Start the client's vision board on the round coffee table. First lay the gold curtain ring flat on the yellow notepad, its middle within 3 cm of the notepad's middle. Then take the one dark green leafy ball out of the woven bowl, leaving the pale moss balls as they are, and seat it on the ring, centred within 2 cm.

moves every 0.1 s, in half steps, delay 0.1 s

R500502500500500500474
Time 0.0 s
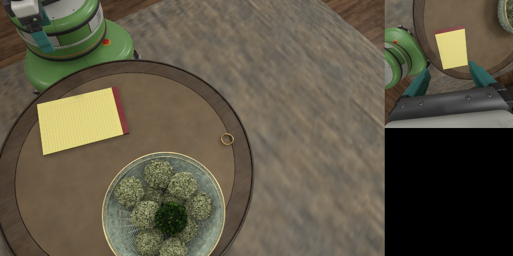C563 R413652393509600496532493405094e366609468

R512504498502502499500
R533508493500504497500
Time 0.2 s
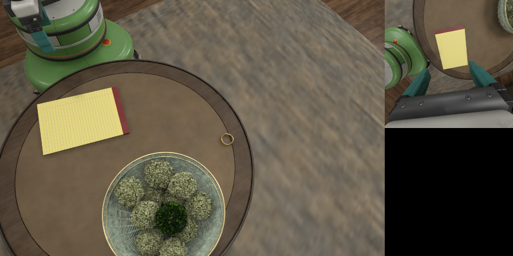C563 R413652393509600496532493405094e366609468

R556512490499508493500
R577514486501510489500
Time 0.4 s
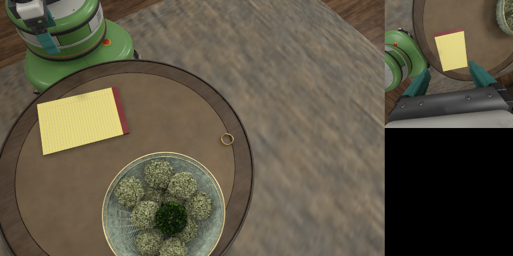C563 R417653392510599496530493405093e368610467

R591514481501512489500e554538465
R603516480501514489500e560538460
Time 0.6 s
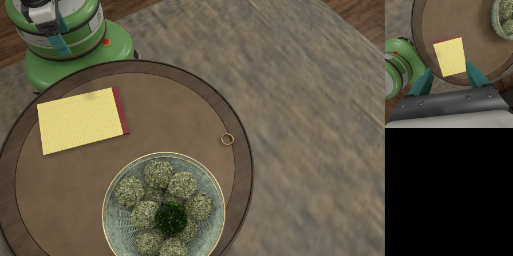C563 R429654389515599495524492403070e375616462

R610518479501514486500e567536462
R611518478501514486500e570532465
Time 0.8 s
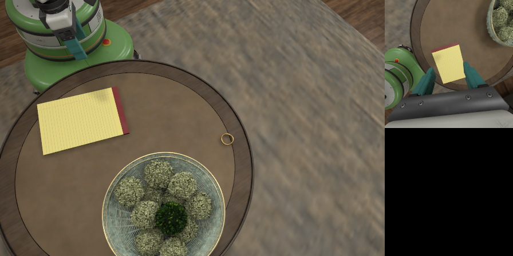C563 R441656387520598495518491402068e382620458

R610518479501516486500e570528468
R610518479500516484500e568524469
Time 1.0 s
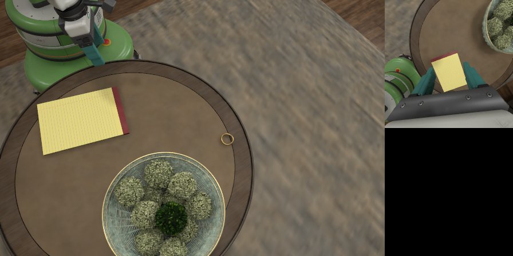C563 R452658384524597494512491401068e390623454

R609518477500514484500e568520469
R610516476501514486500e571516470
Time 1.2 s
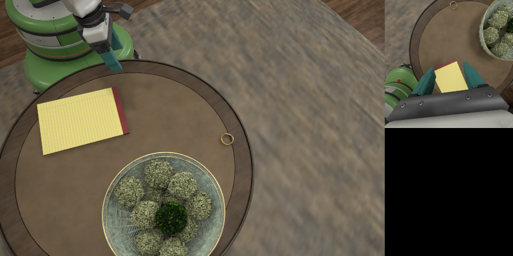C563 R464660382529595493506491401068e397625451

R611516478501514486500
R610516479501516486500
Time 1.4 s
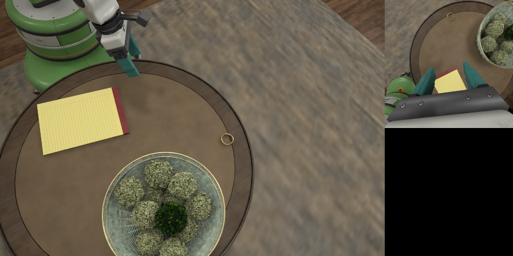C563 R476661379534594492500492400068e404626448

R609516477500516484500
R610516476500516484500
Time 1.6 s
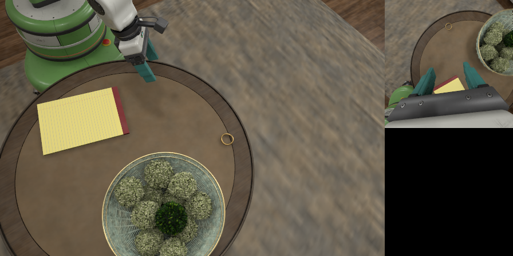C563 R485662377537593491495492400068e408627447

R609518477501514486500
R609518477501514486500
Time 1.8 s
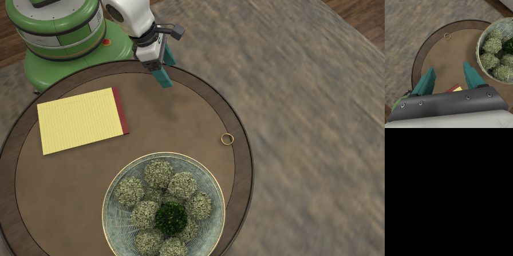C563 R497664374541590489490493401068e415627444

R609516477500516484500
R609516477500516484500
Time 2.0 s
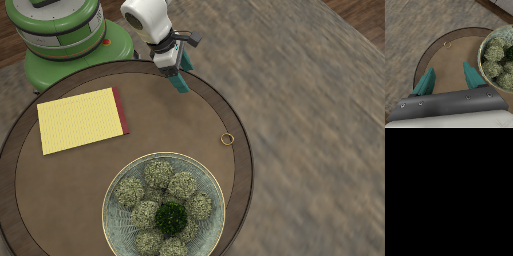C563 R511666371546588487482494402068e426626439

R609516477501514486500
R610516476501514486500
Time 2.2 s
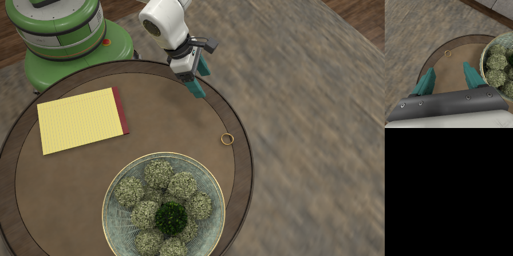C563 R523668369550585485477496403068e434625437

R603516477500514487500
R590514480500514487500
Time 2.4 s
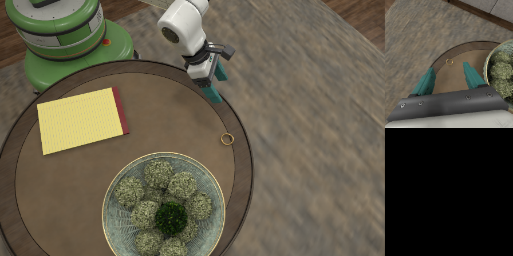C563 R535669366553583482472498404068e442623434

R574512483499512490500
R559512487501508492500
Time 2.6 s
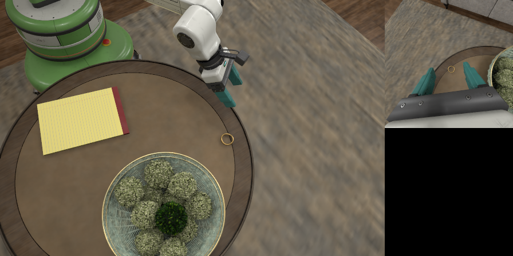C563 R543670364555581480467499406068e448621432

R538508492501506494500
R515504496
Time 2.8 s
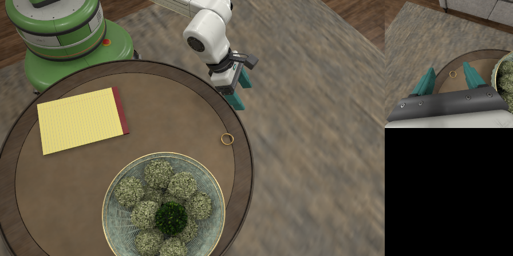C563 R548671363557580479465500406068e451619431

R502504499499500498500
hold
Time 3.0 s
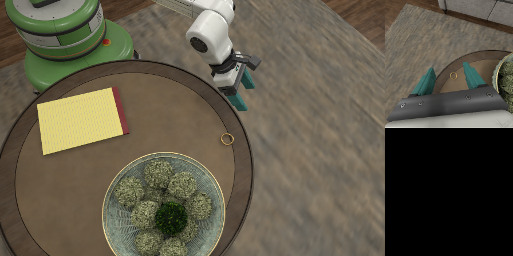C563 R548671363557579479465500406068e451619431

hold
R500504500
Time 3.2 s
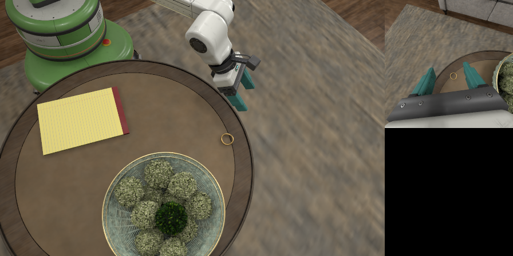C563 R548671363557579479465500406068e451619431

R500512500e504510505
R500524500e504522505
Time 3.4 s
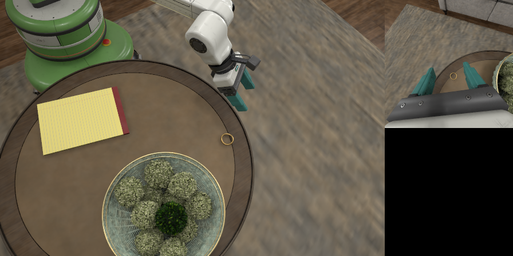C563 R548671363557579479465500406068e451619431

R500534500e500532503
R500540500e500538500
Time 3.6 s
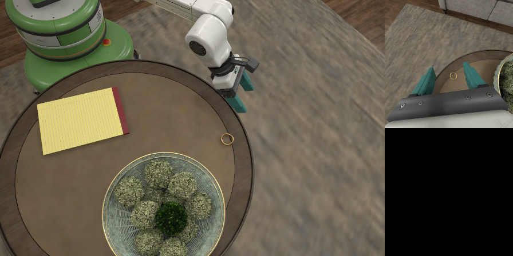C563 R548674363557579479465500406068e452621431

R500548500e500542500
R500554500e500542500
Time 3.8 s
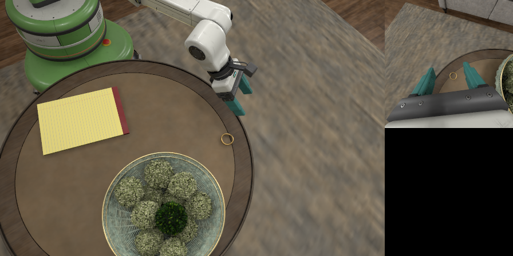C563 R548680363557579479465500406068e452627431

R500548500e500542500
R500546500e500542500
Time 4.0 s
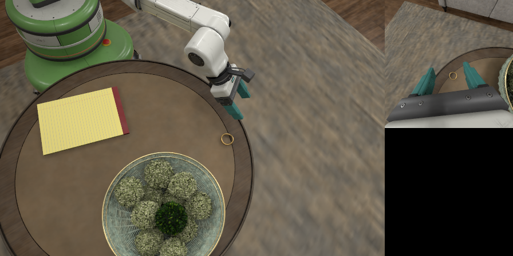C563 R548686363557579479465500406068e452632431

R500546500e500542500
R500542500e500542500
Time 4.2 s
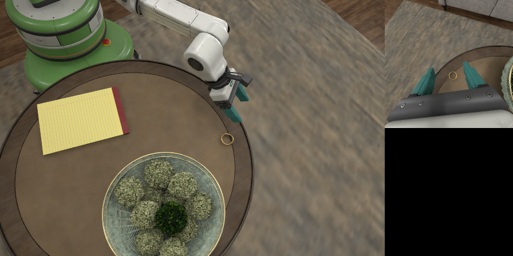C563 R548690363557579479465500406068e452636431

R502542499e500542500
R500544500e500542500
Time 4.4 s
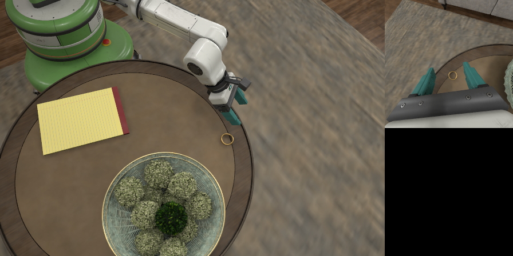C563 R548695363557579479465500406068e452641431

R500544500e500542500
R500544500e500542500
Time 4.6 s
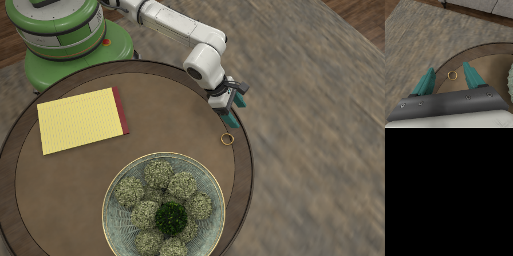C563 R548699363557579479465500406068e452645431

R502542499e500542500
R502542499e500542500
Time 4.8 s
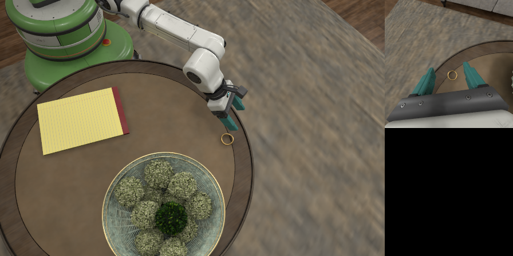C563 R548704363557579479465500406068e452650431

R500544500e500542500
R500542500e498542501
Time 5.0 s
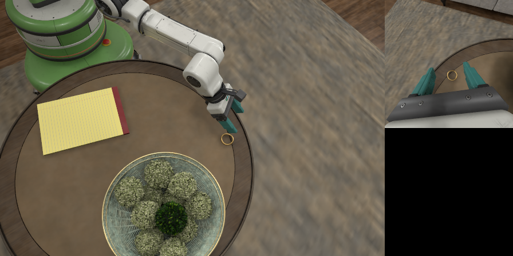C563 R548708363557579479465500406068e452654431

R500544500e498542501
R500544500e500542500
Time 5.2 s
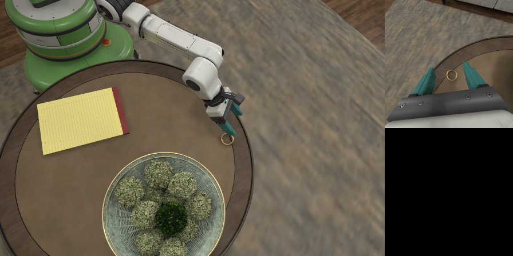C563 R548712363557579479465500406068e452659431

R500544500e500542500
R500542500e500542500
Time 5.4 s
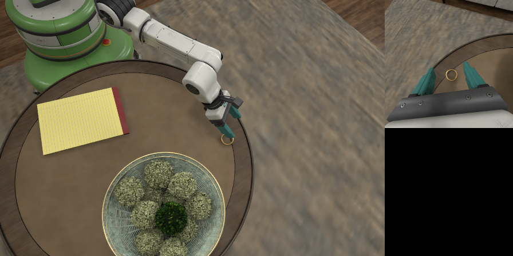C563 R548716363557579479465500406068e452661431

R500542500e500542500
R500542500e500542500
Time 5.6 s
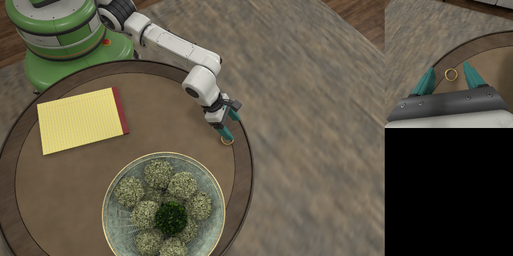C563 R548721363557579479465500406068e452668431

R500540500e500542500
R502534499e500542500
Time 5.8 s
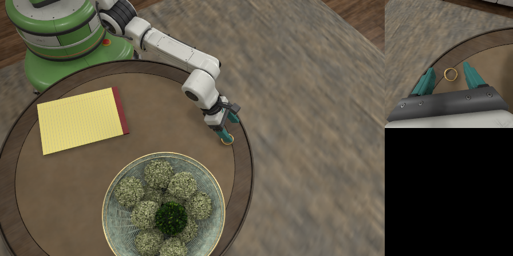C563 R548726363557579479465500406068e452672431

R502524499e500532500
R500512500e500516500
